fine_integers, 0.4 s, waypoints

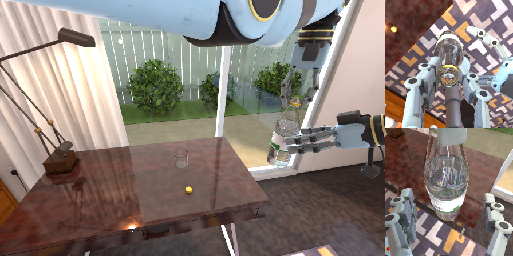R 645 35 409, 20 84 -50, 97 -23 1, 92. L 652 63 503, -1 0 -100, 0 -100 0, 26. Head 34 28. Camera 147 51 657, 73 49 -47, 56 -83 0
64535,3483,40928,-17925,-14312,-10370,9198,65209,6264,50293,31384,-2,-87,2629,5932,4902

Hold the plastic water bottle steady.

65433,7651,38494,-17990,-14296,-10402,9199,65152,6265,50448,31376,-20,-91,2347,5943,4906
